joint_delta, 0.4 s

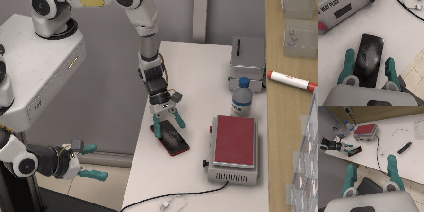R joints 86 41 45 139 67 37 30, 379 -220 243, 59 65 -48, 68 -72 -14, 72. L joints -5 64 -12 117 -48 -47 -171, 438 141 42, 47 -41 -78, -66 -75 0, 72. Torso joints 766. Camera 834 -972 1198, -27 69 -67, 94 35 -1

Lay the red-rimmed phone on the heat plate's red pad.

R500499500500500500500500 L472544476473516474515500
